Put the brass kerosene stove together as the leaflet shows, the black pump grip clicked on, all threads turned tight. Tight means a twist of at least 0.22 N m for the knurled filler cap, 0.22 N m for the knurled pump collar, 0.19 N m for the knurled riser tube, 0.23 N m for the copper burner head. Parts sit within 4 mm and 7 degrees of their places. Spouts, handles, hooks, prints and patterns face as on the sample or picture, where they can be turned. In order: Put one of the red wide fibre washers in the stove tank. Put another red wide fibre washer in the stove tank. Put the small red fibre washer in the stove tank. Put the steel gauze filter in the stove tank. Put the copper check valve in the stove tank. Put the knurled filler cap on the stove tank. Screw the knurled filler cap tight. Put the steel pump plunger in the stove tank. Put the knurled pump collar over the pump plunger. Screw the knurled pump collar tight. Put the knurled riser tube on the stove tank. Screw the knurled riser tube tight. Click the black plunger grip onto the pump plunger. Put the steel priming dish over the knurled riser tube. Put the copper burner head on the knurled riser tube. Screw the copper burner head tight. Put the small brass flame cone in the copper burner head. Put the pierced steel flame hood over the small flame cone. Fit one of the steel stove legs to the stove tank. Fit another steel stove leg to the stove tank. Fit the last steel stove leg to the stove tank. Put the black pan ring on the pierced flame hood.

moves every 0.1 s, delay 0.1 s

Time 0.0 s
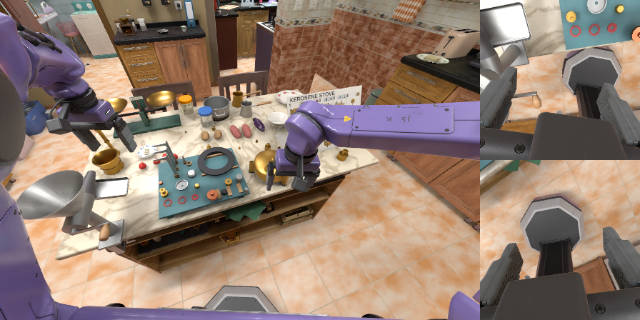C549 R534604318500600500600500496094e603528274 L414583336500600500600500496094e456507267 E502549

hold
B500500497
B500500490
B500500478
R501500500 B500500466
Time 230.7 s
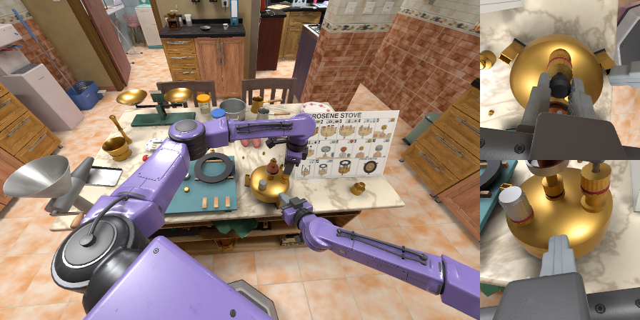C549 R541650337472547584595499533000e614585244 L548635356500600500475500403023e467577338 E531549

L500500502
L500499501
L500499501
L500499501
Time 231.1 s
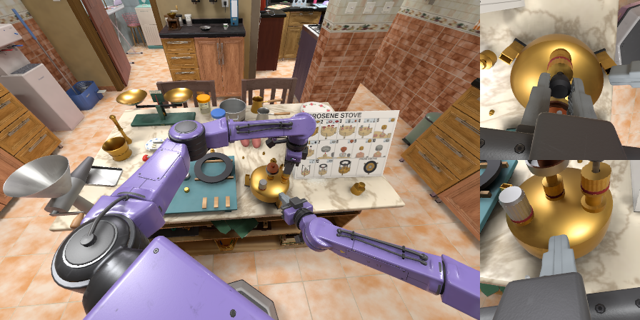C549 R541650337472547584595499533000e614585244 L548635356500600500475500403023e467577338 E531549

hold
hold
hold
L501497502
L501494502
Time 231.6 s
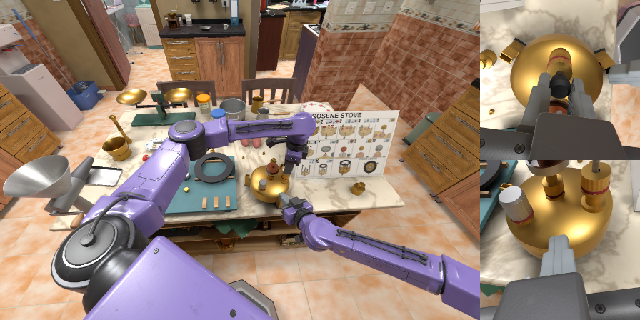C549 R541650337472547584595499533000e614585244 L548634356500600500475500403023e466577338 E531549

L501492502
L500492501
L500494501
hold
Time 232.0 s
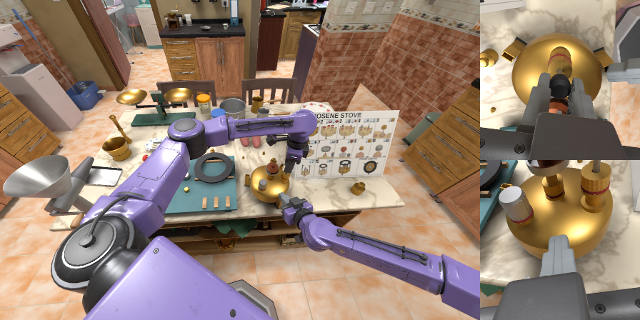C549 R541650337472547584595499533000e614585244 L548632356500600500475500403023e467576338 E531549

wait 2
L500502502
L500507502
L500511502
L500514501
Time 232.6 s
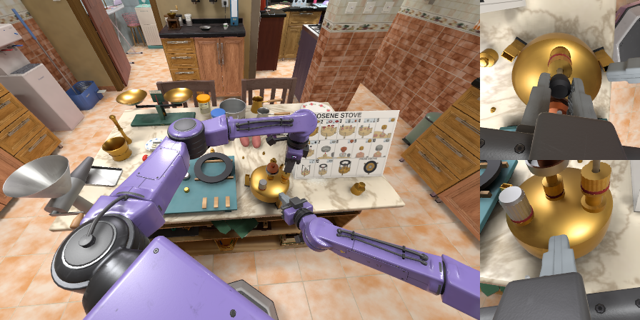C549 R541650336472547583594499533000e614585244 L548632356500600500475500403023e466576338 E531549

L501512501
hold
hold
hold
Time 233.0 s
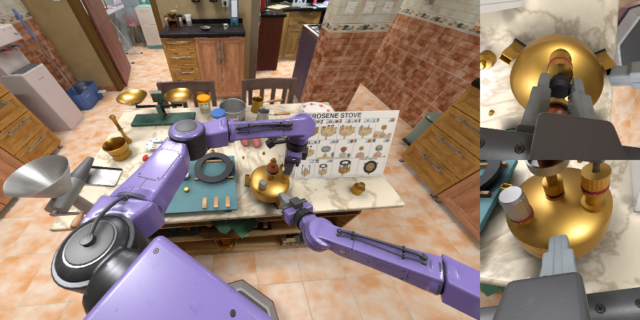C549 R541650337472547583595499533000e614585244 L548635356500600500475500403023e467577338 E531549

L500503501500500500510
hold
hold
hold
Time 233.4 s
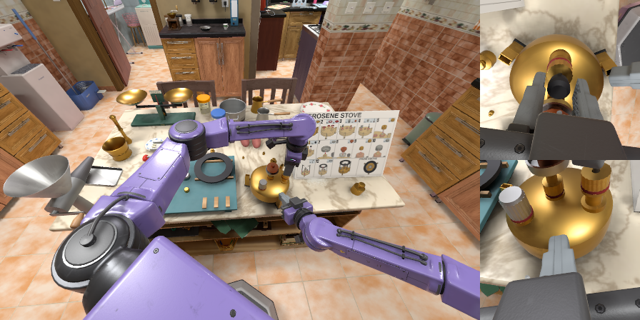C549 R541650337472547584595499533000e614585244 L548635356500600500475500403033e467577338 E531549

L500499502
L500492502
L500483501499498500500e498494500
L494476499499489500500e492490502
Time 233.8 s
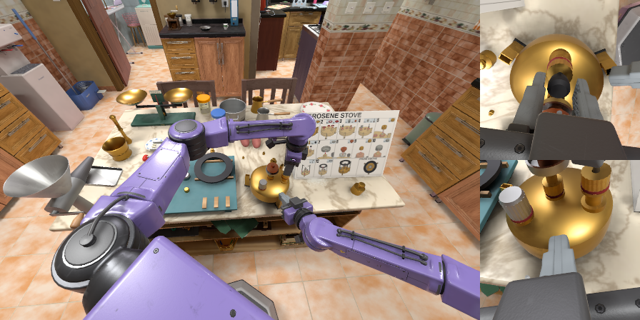C549 R541650337472547584595499533000e614585244 L548635356500600500475500403033e466577338 E531549

L488473497499478500503
L479478494500464500500
L474482492500453500500
L469489490500445500500e467480504
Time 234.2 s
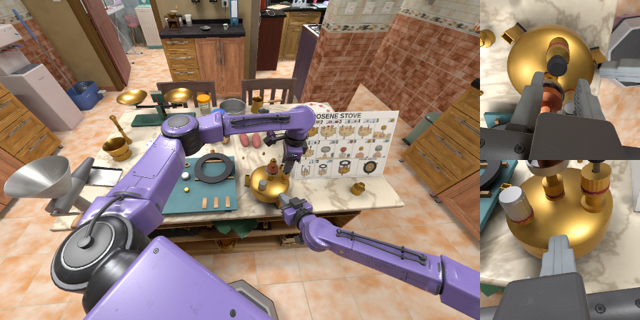C549 R541651337472547584594499533000e614585244 L544627355500600500497500400036e463574338 E531549

L466493489499441500503e464480502
L465497489499439500500e465485501
L465502489499440500500e465485499
L467510489499441500500e466490498
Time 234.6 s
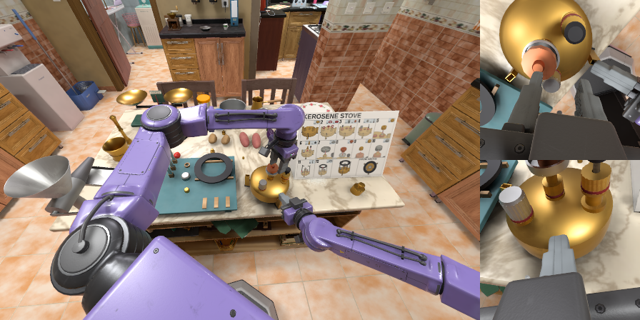C549 R541651337472547584594499533000e614585244 L535625351501600501554500416039e453567340 E531549

L469520490499445500500e472496498
L476532492499456501500
L483540495499470501500
L491540497499483500500
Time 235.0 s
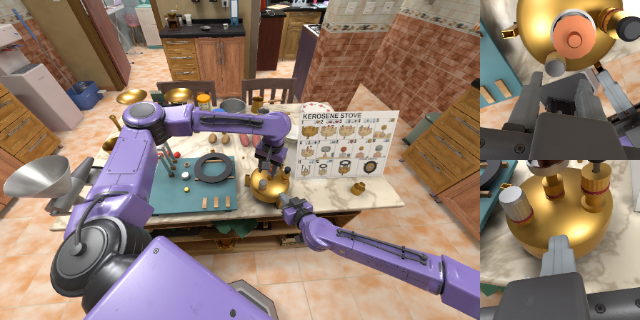C549 R542651337472547583594499533000e615585244 L526630348500600501590500456039e444565339 E531549

L496534499
L499523500
hold
hold
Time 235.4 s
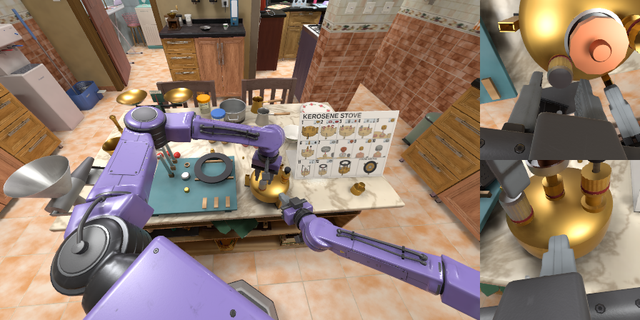C549 R541651336472547583594499533000e614585244 L524640347500600500594500465039e442568339 E531549

hold
hold
L500509502
L500517502e504511501
L500523502
